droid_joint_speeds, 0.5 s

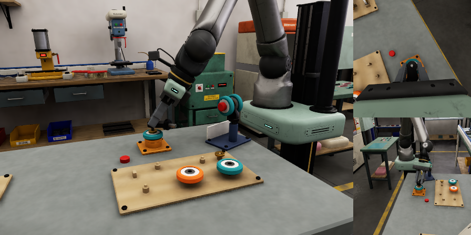R joints -24 28 5 110 -57 32 -85, 578 187 80, 51 -19 -84, -35 -94 0, 27. Torso joints 456. Camera 738 820 285, -32 -90 -29, -94 34 -2

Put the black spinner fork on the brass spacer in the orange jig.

[-0.02, 0.04, -0.03, 0.01, -0.05, -0.03, 0.06, 0.85, 0.000]
